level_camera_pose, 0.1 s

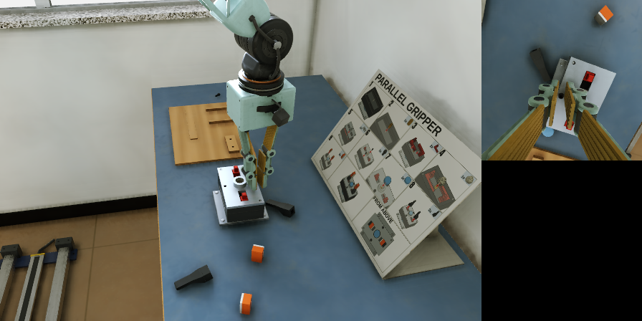R 43 615 748, 0 100 0, -92 0 -39, 13. Camera 710, 1 60 80, 100 -1 0
R511654437500600500408500461013

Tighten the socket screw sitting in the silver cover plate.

R512654437500600500426500432013
